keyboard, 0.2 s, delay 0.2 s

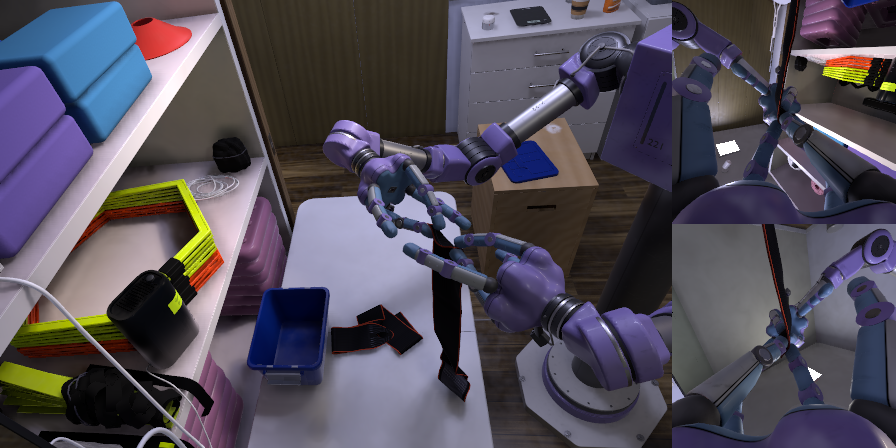R 84 590 576, 53 17 -83, 55 -81 18, 0, tips 0 -6 182, 116 0 177, 1 13 183, -116 0 177. L 126 592 508, -54 18 83, -40 81 -44, 0, tips 0 5 181, 115 0 177, 1 -14 183, -115 0 177. Camera 1140, -10 69 71, 99 15 0

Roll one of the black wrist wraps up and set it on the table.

R> a3 s1 i11 e3 l16 L> a2 s1 i10 q3 l17
